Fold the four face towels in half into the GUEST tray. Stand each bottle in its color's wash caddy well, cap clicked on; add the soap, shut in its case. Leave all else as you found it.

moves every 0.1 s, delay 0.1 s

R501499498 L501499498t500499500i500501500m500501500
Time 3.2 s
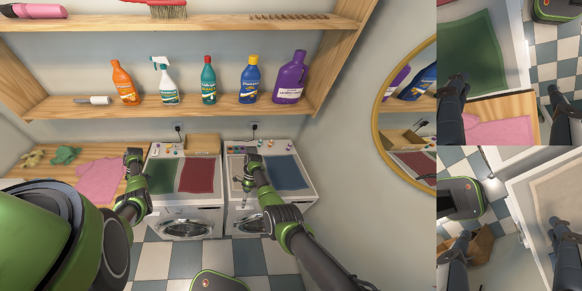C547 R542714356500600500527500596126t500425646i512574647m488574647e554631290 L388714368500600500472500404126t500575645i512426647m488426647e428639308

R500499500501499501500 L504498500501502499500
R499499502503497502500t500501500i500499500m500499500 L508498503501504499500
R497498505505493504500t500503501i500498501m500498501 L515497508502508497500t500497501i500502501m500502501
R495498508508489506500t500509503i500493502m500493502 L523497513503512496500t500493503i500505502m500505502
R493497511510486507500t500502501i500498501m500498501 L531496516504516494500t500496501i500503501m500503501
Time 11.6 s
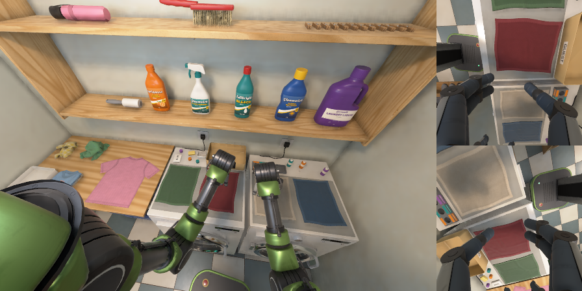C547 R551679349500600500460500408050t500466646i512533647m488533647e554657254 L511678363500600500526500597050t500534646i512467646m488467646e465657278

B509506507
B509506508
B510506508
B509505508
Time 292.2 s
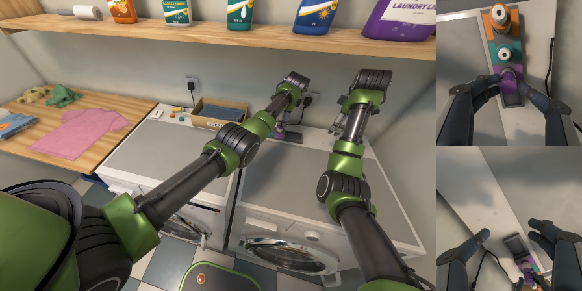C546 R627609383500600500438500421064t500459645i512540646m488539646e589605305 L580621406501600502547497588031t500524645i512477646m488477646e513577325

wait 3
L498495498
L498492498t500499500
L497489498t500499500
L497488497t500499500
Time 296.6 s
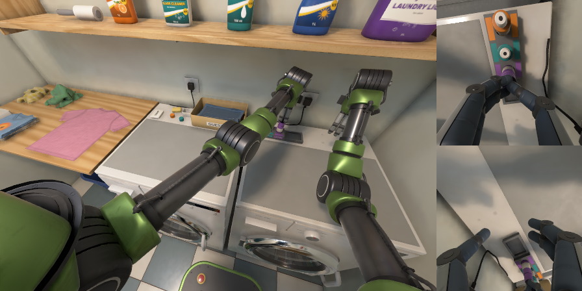C546 R627609383500600500438500421064t500459645i512540646m488539646e589605305 L580616406502600502547497588000t500504645i512496646m488496646e513575325

Lt500498499m500501499
Lt500494497i500505498m500504498
Lt500488494i500510496m500509496
Lt500481489i500516492m500515492
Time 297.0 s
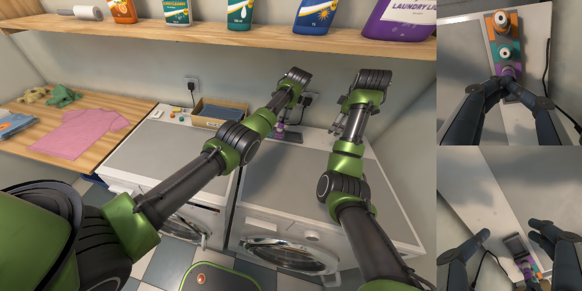C546 R627609383500600500438500421064t500459645i512540646m488539646e589605305 L580616406502600502547497588000t500504645i512496646m488496646e513575326

L497502498t500483490i500514493m500514493
L497503498t500487493i500511495m500510495
L498504498t500487493i500511495m500511495
L498505498i500512494
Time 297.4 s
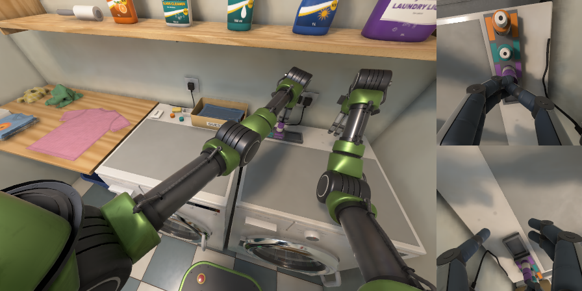C546 R627609383500600500438500421064t500459645i512540646m488539646e589605305 L580616406502600503547497588000t500501643i512498645m488498645e513576325

Li500511495
Lt500487493m500510495
Lt500488493
Lt500487493
Lm500511495
Li500511495
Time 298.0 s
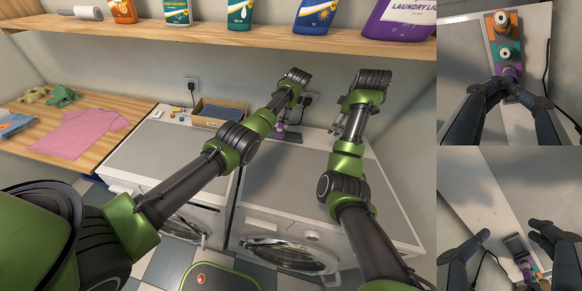C546 R627609383500600500438500421064t500459645i512540646m488539646e590605305 L580617406502600503547497588000t500502643i512498645m488498645e513575326

L498506498
L498507498
L498509498
L498510498
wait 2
L498508499
L498506499
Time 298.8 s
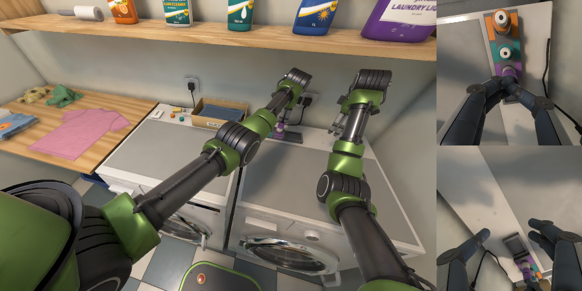C546 R627609383500600500438500421064t500459645i512540646m488539646e590605306 L580617407502600503547496588000t500502643i512498645m488498645e513576326

L498504499
L497502499
L497499498
L497497498m500510495
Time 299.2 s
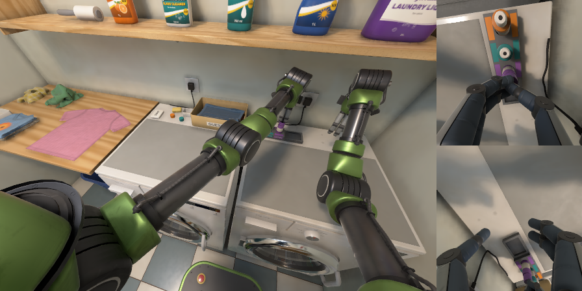C546 R627609383500600500438500421064t500459645i512540646m488539646e590605305 L580616407502600503547497588000t500502643i512498645m488498645e513575326

L498496498t500488493i500511495
L498494498t500489494i500510495m500509495
Lt500497497i500502498m500502498
Lt500512501i500488500m500488500
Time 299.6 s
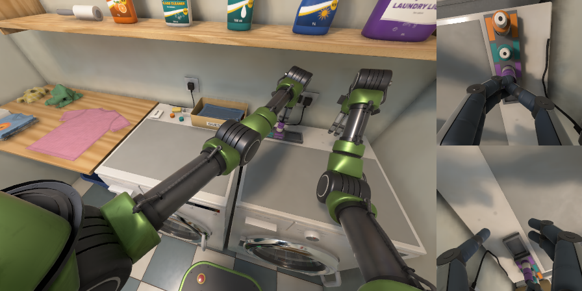C546 R627609383500600500438500421064t500459645i512540646m488539646e589605305 L580615406501600502547497588000t500502643i512498646m488498645e513574325

Lt500522502i500481501m500480501
Lt500522503i500479502m500479502
Li500485501
Lt500507500
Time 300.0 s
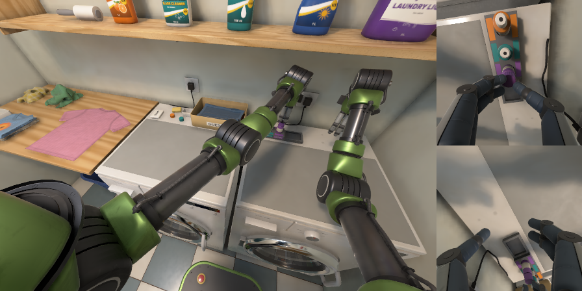C546 R627609383500600500438500421064t500459645i512540646m488539646e589605305 L580615406501600502547497588024t500521646i512480647m488480646e513574325

hold
Lm500499500
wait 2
L498501498
L498503498
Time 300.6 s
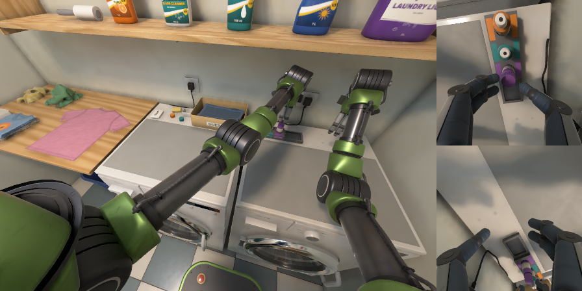C546 R627609383500600500438500421064t500459645i512540646m488539646e589605305 L580615406501600502547497588033t500526645i512476646m488475647e513574325

L498506498
L498508498
L497509498
L497509499
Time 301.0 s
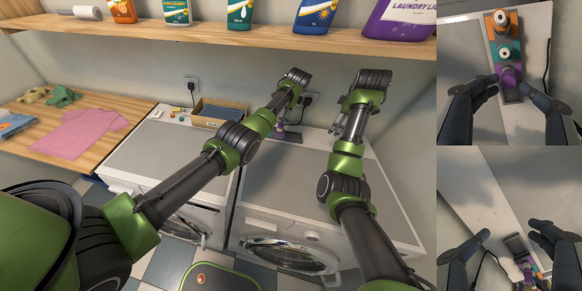C546 R627609383500600500438500421064t500459645i512540646m488539646e589605305 L580618406501600502547497588033t500526645i512476646m488475647e513575325

L498507499
L498505499
hold
hold
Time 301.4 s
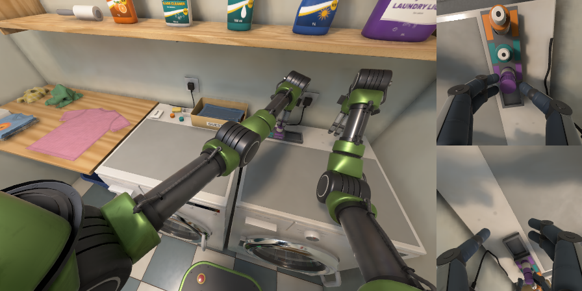C546 R627609383500600500438500421064t500459645i512540646m488539646e589605305 L580620406501600502547497588033t500526645i512476646m488475647e513576325

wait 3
Lt500496500i500505500m500506500
hold
Lt500496500
Lt500496500i500505500m500506500
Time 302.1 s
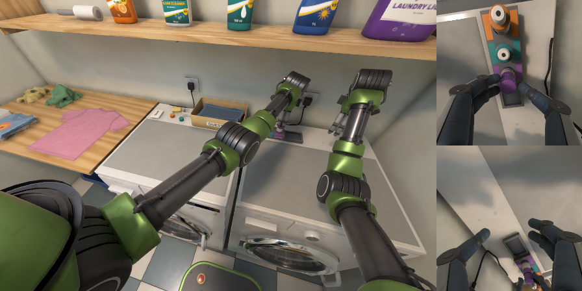C546 R627609383500600500438500421064t500459645i512540646m488539646e589605305 L580620406501600502547497588026t500523645i512479646m488480647e513576325

Lt500496500i500505500m500506500
Lt500496500m500506500
Lt500499500i500501500m500501499
Lt500494498i500504499m500505498
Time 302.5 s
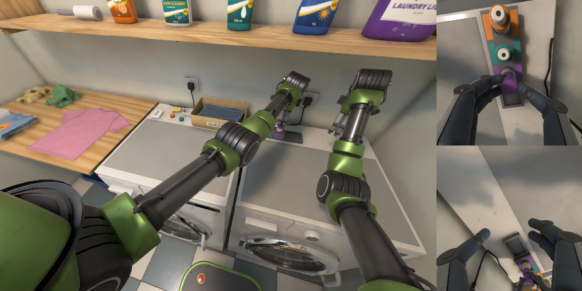C546 R627609383500600500438500421064t500459645i512540646m488539646e589605305 L580620406501600502547497588020t500520646i512482647m488484647e513576325

L498500498t500488495i500509497m500509496
Lt500484493i500512495m500513495
L498499498
L498498498t500486495i500513495m500513495
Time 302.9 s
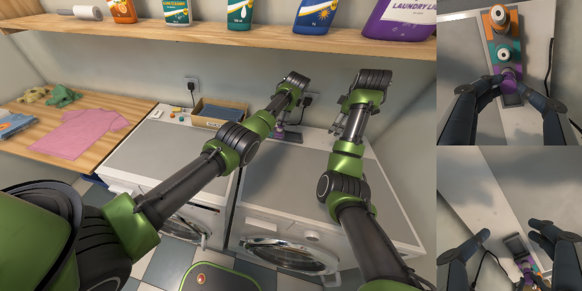C546 R627609383500600500438500421064t500459645i512540646m488539646e589605305 L580620406501600502547497588017t500518644i512483647m488484646e513576325

L497496498
L497496498
L497496498
L498496498
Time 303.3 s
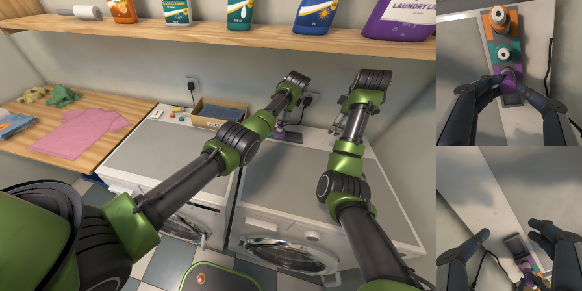C546 R627609383500600500438500421064t500459645i512540646m488539646e589605305 L580620406501600502547497588017t500518644i512483646m488485646e513576325

hold
hold
hold
L497499497
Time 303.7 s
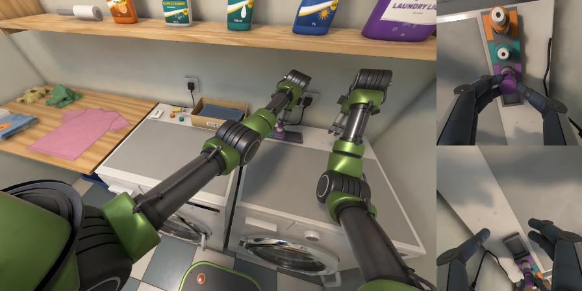C546 R627609383500600500438500421064t500459645i512540646m488539646e589605305 L580619407501600502547497588017t500518644i512483646m488485646e513575325

hold
hold
hold
L498498498t500478491i500520492m500519492
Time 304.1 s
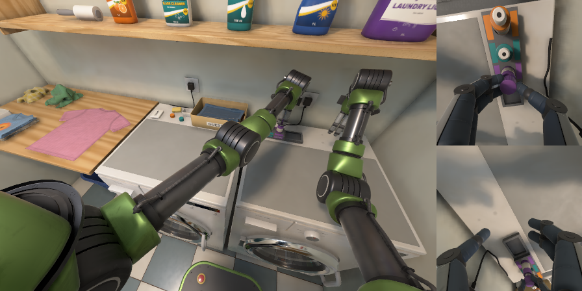C546 R627609383500600500438500421064t500459645i512540646m488539646e589605305 L580619406501600502547497588017t500518644i512483646m488485646e513576325

L498497498t500471485i500526488m500526488
L498495498t500470484i500527487m500526487
L497493498t500471484
L497492498
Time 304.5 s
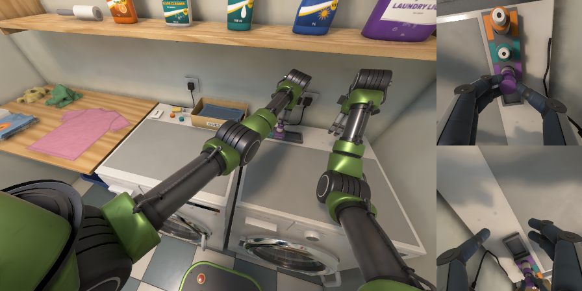C546 R627609383500600500438500421064t500459645i512540646m488539646e589605305 L580618406501600502547497588015t500517644i512483646m488485646e513575325

L497491498
L497491498
L498490498
L498488498500501500500
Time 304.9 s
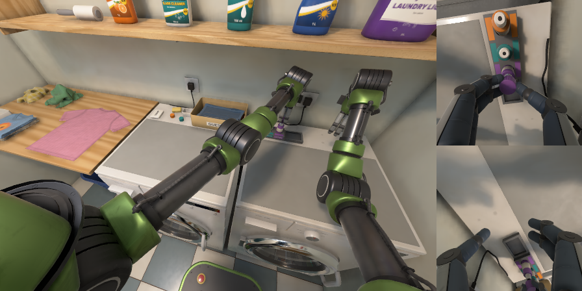C546 R627609383500600500438500421064t500459645i512540646m488539646e589605305 L580615406501600502547497588015t500517644i512483646m488485646e513574325

L498487498
L497488498500501500500
L497491498
L497495498499501500500
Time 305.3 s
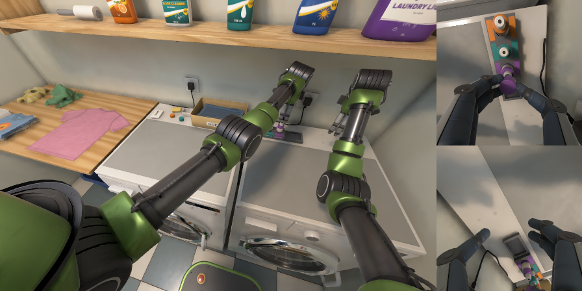C546 R627609383500600500438500421064t500459645i512540646m488539646e589605305 L580612406501600502548497588015t500517644i512483646m488485646e513571326

L497498498
L497501498
L497504497500501500500
L498505497500501501500
